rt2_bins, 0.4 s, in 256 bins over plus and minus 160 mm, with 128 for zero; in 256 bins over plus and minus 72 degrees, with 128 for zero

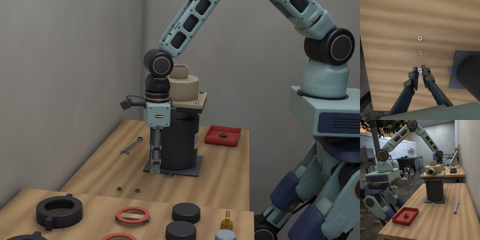R 520 158 84, 0 0 -100, 15 -99 1, 12. Camera 507 1360 571, -4 -96 -28, -100 3 4

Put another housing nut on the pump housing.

0 132 119 181 128 128 156 255
